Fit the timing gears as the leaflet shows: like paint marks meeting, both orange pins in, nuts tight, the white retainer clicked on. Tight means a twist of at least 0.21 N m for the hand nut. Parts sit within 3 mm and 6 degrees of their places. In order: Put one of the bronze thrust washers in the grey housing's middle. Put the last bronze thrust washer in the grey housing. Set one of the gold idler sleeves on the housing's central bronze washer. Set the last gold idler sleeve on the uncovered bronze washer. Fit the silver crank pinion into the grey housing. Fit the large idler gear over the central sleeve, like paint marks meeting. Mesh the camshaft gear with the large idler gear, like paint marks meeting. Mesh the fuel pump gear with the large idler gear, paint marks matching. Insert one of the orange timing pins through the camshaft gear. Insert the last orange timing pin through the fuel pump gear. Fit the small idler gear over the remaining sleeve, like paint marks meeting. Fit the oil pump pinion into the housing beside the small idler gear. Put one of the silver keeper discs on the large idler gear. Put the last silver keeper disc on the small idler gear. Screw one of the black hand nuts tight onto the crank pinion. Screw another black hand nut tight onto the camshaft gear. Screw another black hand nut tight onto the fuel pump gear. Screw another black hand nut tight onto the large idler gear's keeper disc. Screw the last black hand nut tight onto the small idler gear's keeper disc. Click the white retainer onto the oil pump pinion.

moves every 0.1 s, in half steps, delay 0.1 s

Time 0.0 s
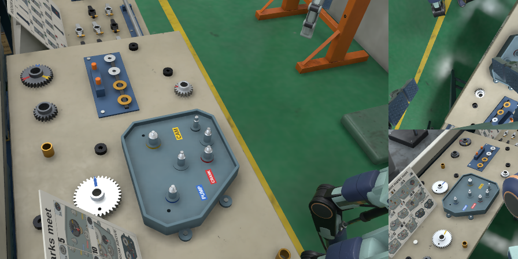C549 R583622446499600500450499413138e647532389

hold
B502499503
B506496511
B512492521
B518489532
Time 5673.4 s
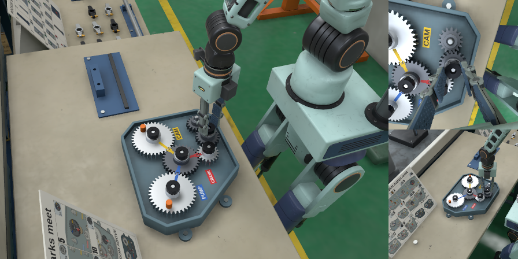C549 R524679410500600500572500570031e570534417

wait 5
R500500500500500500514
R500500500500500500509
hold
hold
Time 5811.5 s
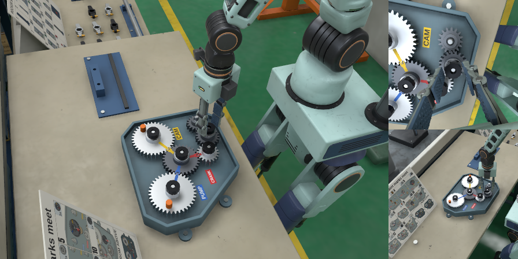C549 R524679410500600500572500570041e570534417

hold
hold
hold
R500500500500500500478
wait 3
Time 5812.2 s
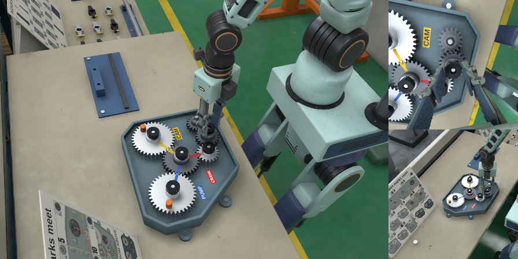C549 R524679410500600500572500570033e570534417

hold
hold
hold
hold
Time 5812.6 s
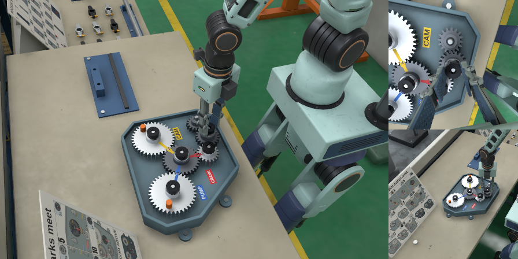C549 R524679410500600500572500570031e570534417

hold
hold
hold
R500500500500500500514
R500500500500500500509
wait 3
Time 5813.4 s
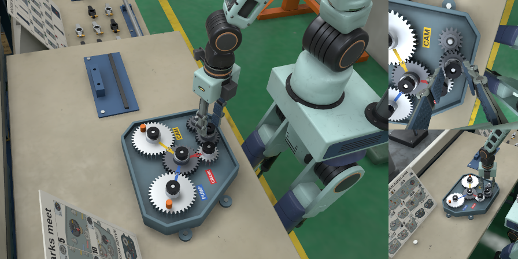C549 R524679410500600500572500570040e570534417

hold
hold
hold
R500500500500500500478
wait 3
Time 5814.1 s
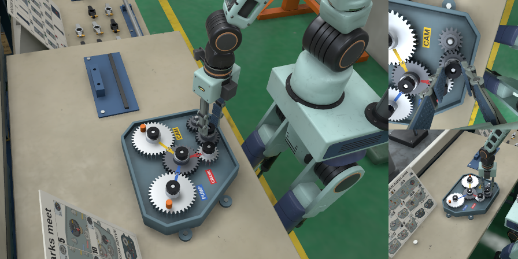C549 R524679410500600500572500570032e570534417

hold
hold
hold
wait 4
R500500500500500500514
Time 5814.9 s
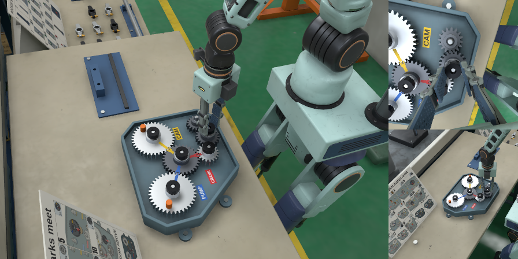C549 R524679410500600500572500570031e570534417

R500500500500500500509
hold
hold
hold
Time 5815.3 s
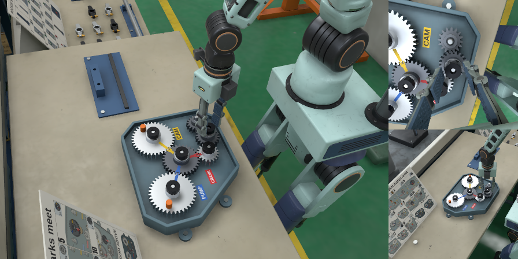C549 R524679410500600500572500570040e570534417

hold
hold
hold
R500500500500500500478
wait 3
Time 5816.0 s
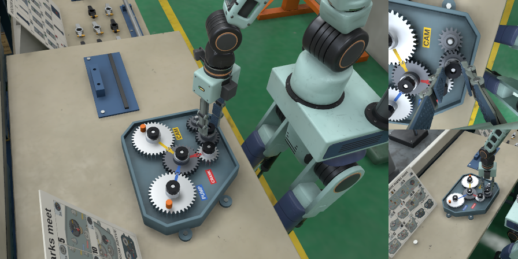C549 R524679410500600500572500570032e570534417

hold
hold
hold
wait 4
R500500500500500500514
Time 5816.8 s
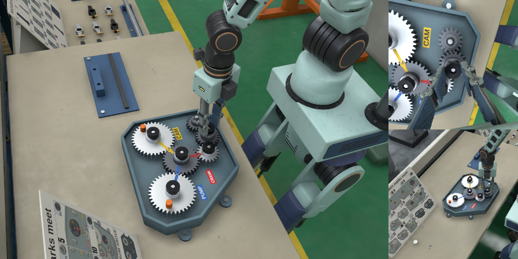C549 R524679410500600500572500570031e570534417

R500500500500500500509
hold
hold
hold
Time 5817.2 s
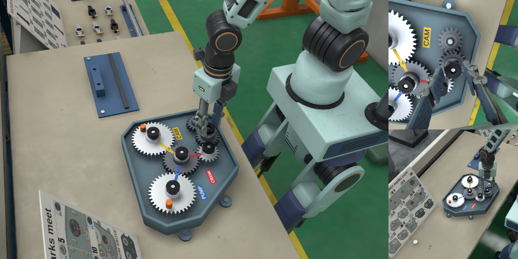C549 R524679410500600500572500570041e570534417

hold
hold
hold
R500500500500500500478
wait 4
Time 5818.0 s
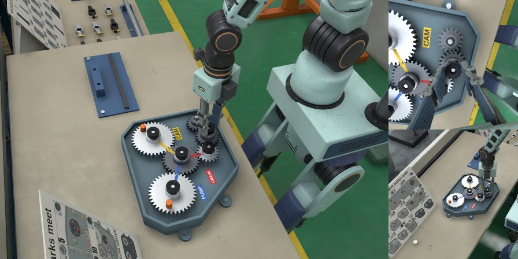C549 R524679410500600500572500570032e570534417

hold
hold
hold
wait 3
R500500500500500500514
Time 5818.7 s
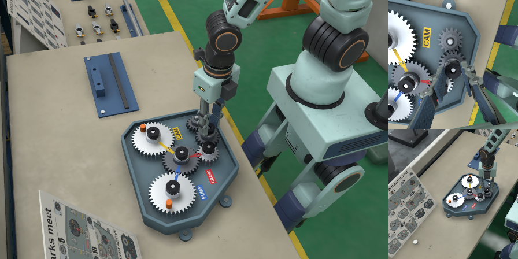C549 R524679410500600500572500570031e570534417

R500500500500500500509
hold
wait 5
R500500500500500500478
hold
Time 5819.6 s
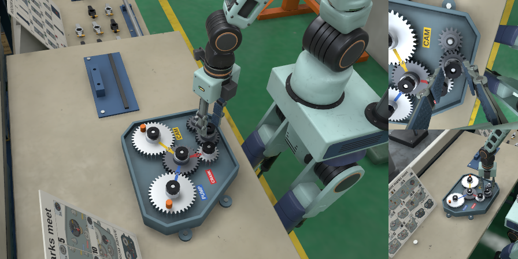C549 R524679410500600500572500570041e570534417

hold
hold
hold
hold
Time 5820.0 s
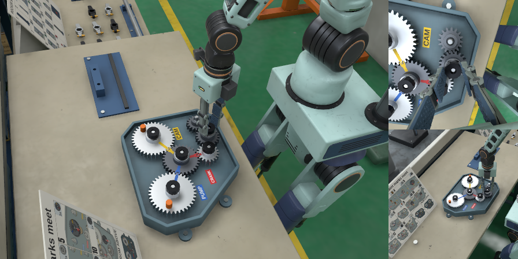C549 R524679410500600500572500570032e570534417

hold
hold
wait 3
R500500500500500500514
R500500500500500500509
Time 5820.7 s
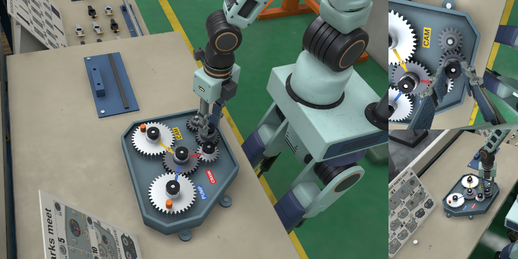C549 R524679410500600500572500570031e570534417

hold
hold
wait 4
R500500500500500500478
hold
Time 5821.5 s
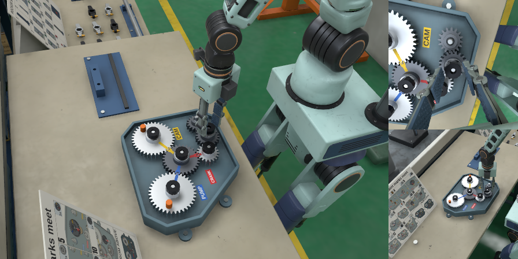C549 R524679410500600500572500570041e570534417

hold
hold
hold
hold
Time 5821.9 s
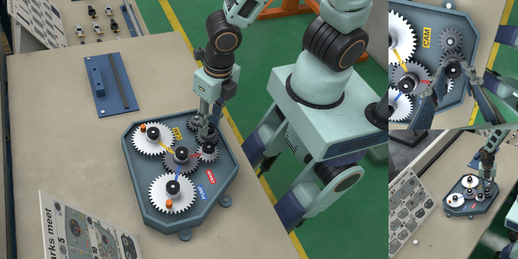C549 R524679410500600500572500570032e570534417

hold
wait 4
R500500500500500500514
R500500500500500500509
hold
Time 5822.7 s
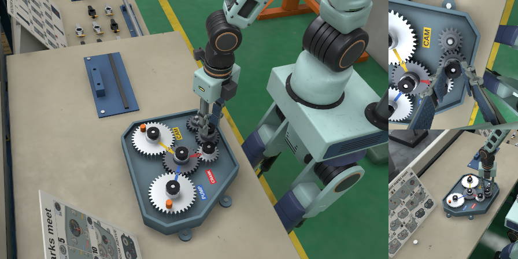C549 R524679410500600500572500570034e570534417

hold
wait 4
R500500500500500500478
hold
hold
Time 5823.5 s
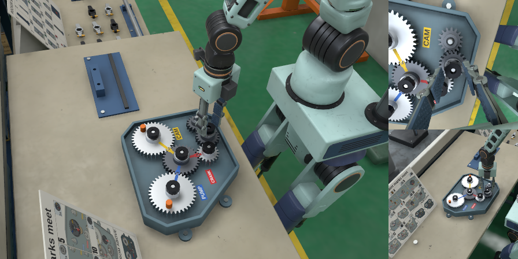C549 R524679410500600500572500570039e570534417

hold
hold
hold
hold
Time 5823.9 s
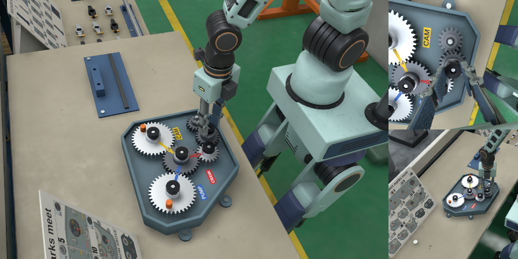C549 R524679410500600500572500570031e570534417

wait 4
R500500500500500500515
R500500500500500500509
hold
hold
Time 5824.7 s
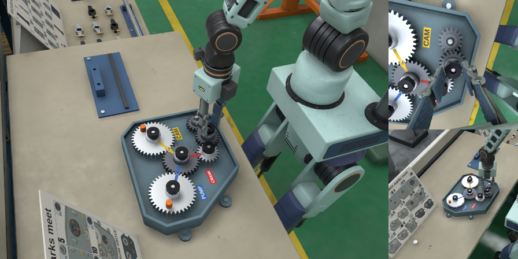C549 R524679410500600500572500570041e570534417

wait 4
R500500500500500500478
hold
hold
hold
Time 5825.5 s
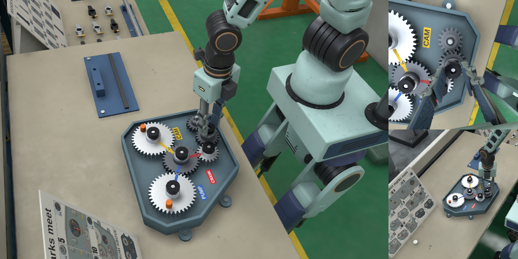C549 R524679410500600500572500570032e570534417

hold
hold
hold
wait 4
R500500500500500500514
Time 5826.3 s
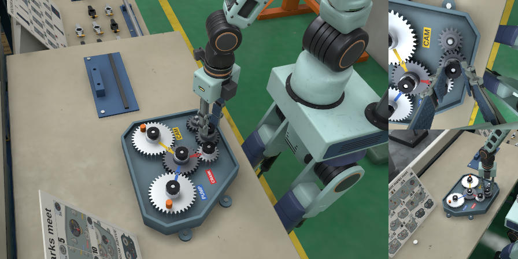C549 R524679410500600500572500570031e570534417

R500500500500500500509
hold
hold
hold
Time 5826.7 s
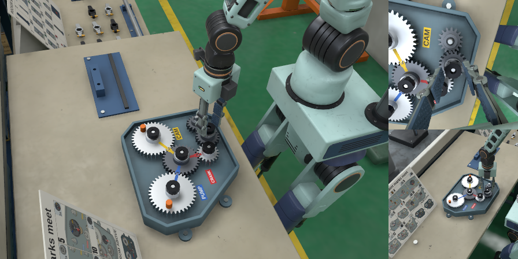C549 R524679410500600500572500570041e570534417

hold
hold
hold
R500500500500500500478
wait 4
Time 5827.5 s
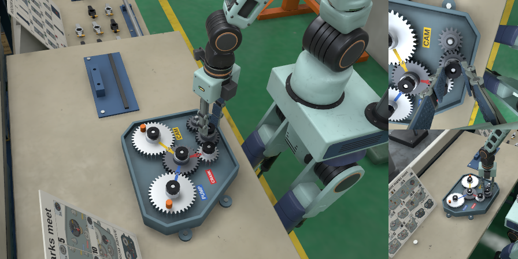C549 R524679410500600500572500570032e570534417

hold
hold
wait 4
R500500500500500500515
R500500500500500500509
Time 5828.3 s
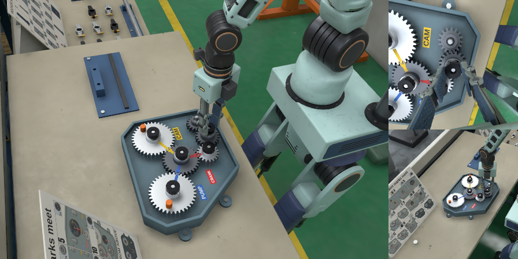C549 R524679410500600500572500570031e570534417

hold
hold
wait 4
R500500500500500500478
hold
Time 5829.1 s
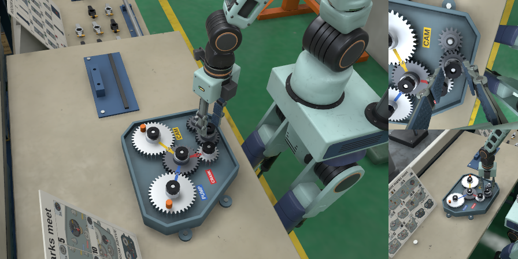C549 R524679410500600500572500570041e570534417

hold
hold
hold
hold
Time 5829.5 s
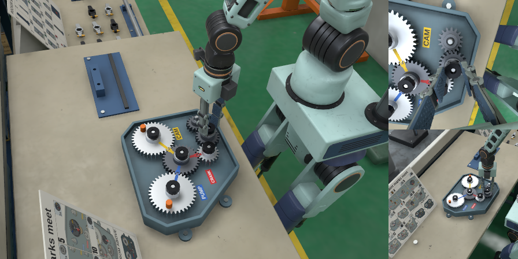C549 R524679410500600500572500570032e570534417

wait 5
R500500500500500500514
R500500500500500500509
hold
hold
hold
hold
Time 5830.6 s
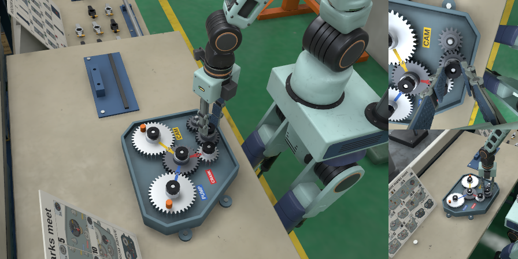C549 R524679410500600500572500570035e570534417

hold
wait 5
R500500500500500500478
hold
hold
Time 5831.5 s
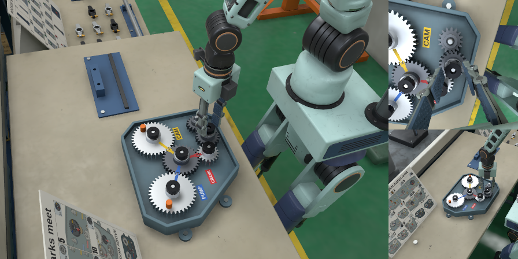C549 R524679410500600500572500570038e570534417

hold
hold
hold
hold
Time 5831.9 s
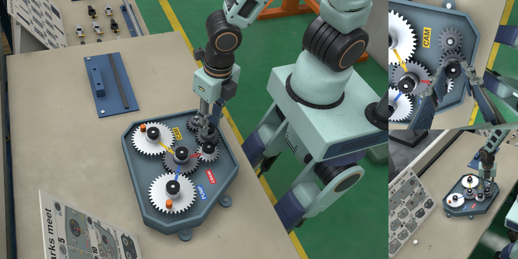C549 R524679410500600500572500570031e570534417

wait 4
R500500500500500500515
R500500500500500500509
hold
hold
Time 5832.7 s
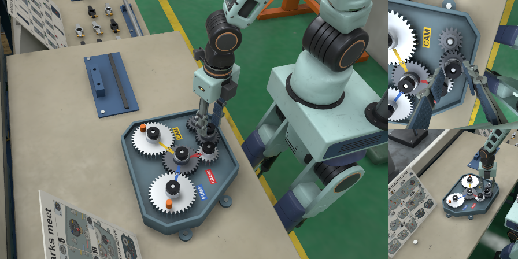C549 R524679410500600500572500570040e570534417

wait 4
R500500500500500500478
hold
hold
hold
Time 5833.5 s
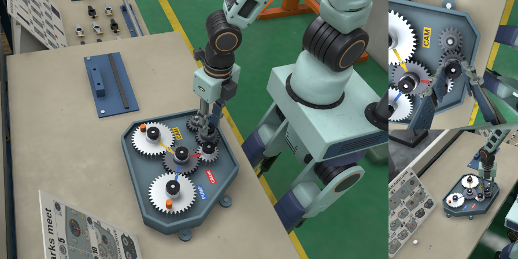C549 R524679410500600500572500570032e570534417

hold
hold
hold
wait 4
R500500500500500500515
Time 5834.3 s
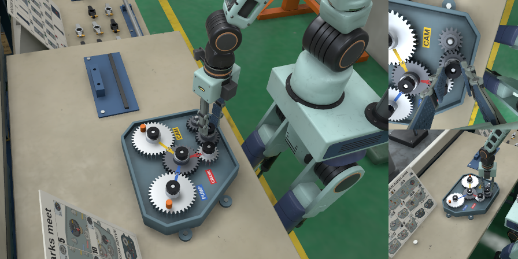C549 R524679410500600500572500570031e570534417

R500500500500500500509
hold
hold
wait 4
R500500500500500500478
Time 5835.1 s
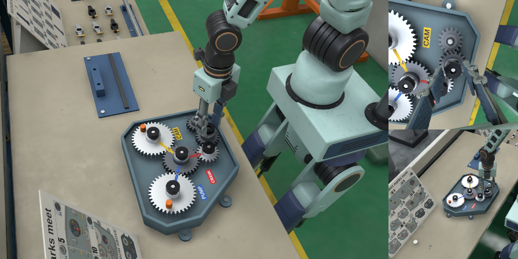C549 R524679410500600500572500570041e570534417

hold
hold
hold
hold
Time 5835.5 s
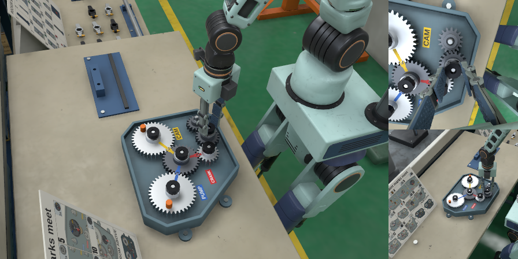C549 R524679410500600500572500570032e570534417

hold
hold
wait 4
R500500500500500500515
R500500500500500500509
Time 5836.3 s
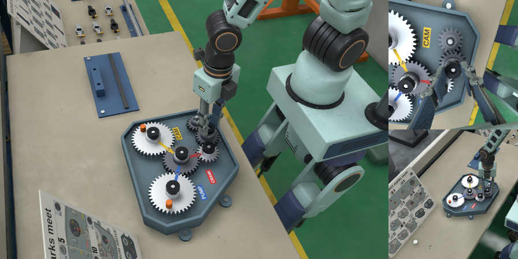C549 R524679410500600500572500570031e570534417

hold
hold
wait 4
R500500500500500500478
hold
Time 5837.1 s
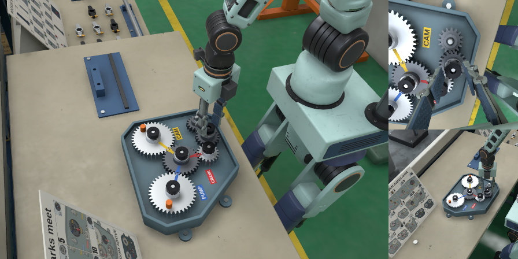C549 R524679410500600500572500570041e570534417

hold
hold
hold
hold
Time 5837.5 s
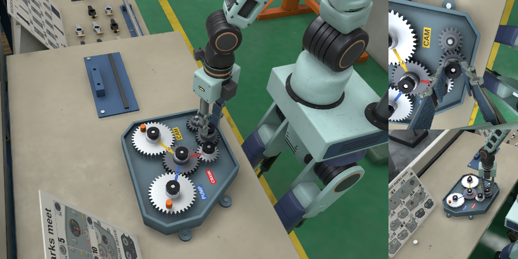C549 R524679410500600500572500570032e570534417

hold
hold
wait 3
R500500500500500500515
R500500500500500500509
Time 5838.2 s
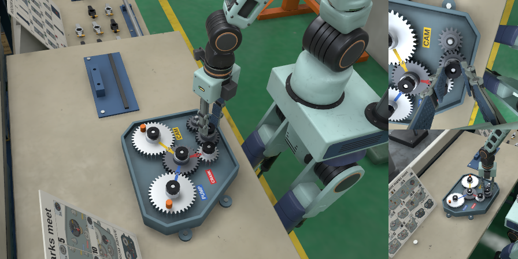C549 R524679410500600500572500570032e570534417

hold
hold
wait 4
R500500500500500500478
hold
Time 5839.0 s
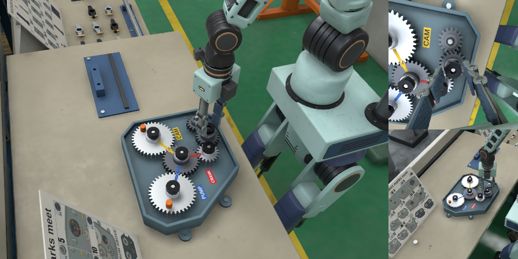C549 R524679410500600500572500570041e570534417

hold
hold
hold
hold
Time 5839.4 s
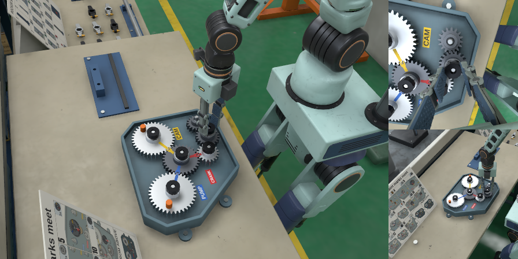C549 R524679410500600500572500570032e570534417

hold
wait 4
R500500500500500500514
R500500500500500500509
hold
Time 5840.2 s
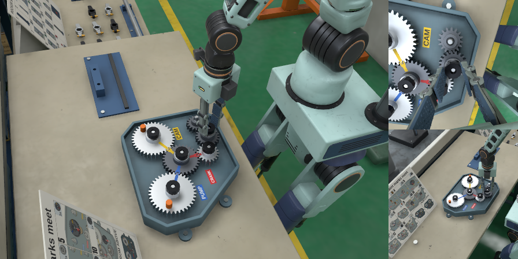C549 R524679410500600500572500570036e570534417

hold
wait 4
R500500500500500500478
hold
hold
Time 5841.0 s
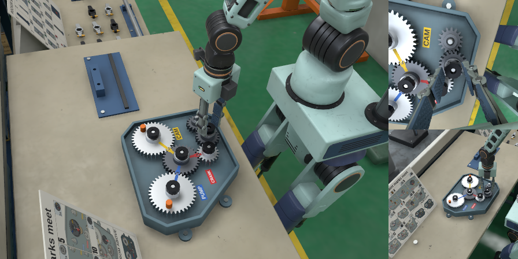C549 R524679410500600500572500570034e570534417

hold
hold
hold
hold
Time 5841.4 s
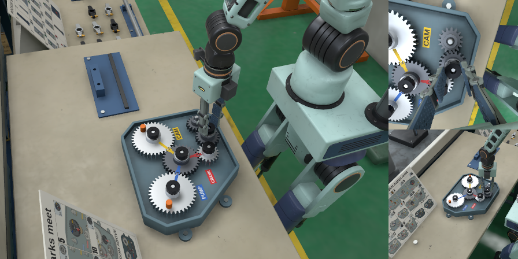C549 R524679410500600500572500570031e570534417

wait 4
R500500500500500500515
R500500500500500500509
hold
hold
hold
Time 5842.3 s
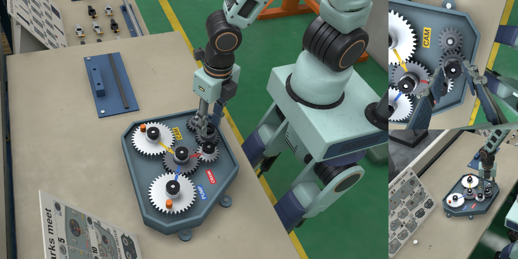C549 R524679410500600500572500570041e570534417

hold
hold
hold
R500500500500500500478
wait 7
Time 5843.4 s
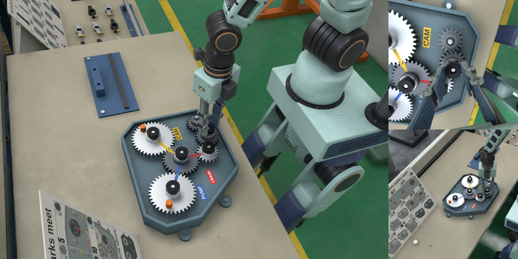C549 R524679410500600500572500570032e570534417

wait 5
R500500500500500500515
R500500500500500500509
hold
hold
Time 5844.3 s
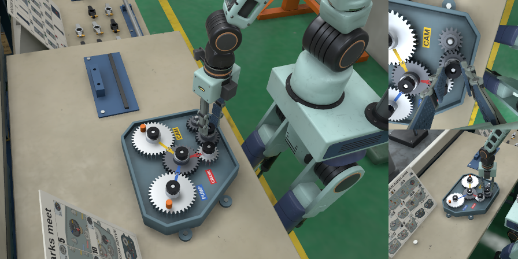C549 R524679410500600500572500570031e570534417

hold
hold
hold
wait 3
R500500500500500500478
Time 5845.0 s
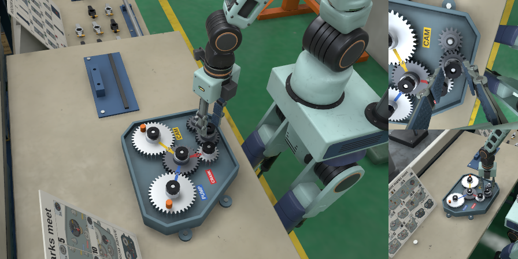C549 R524679410500600500572500570041e570534417

hold
hold
hold
hold
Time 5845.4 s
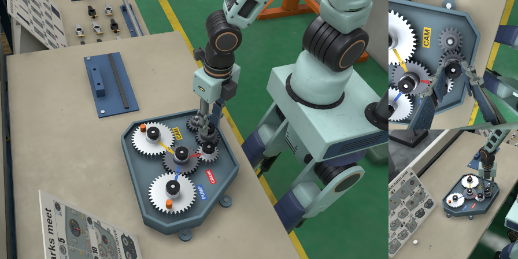C549 R524679410500600500572500570032e570534417

hold
hold
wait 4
R500500500500500500514
R500500500500500500509
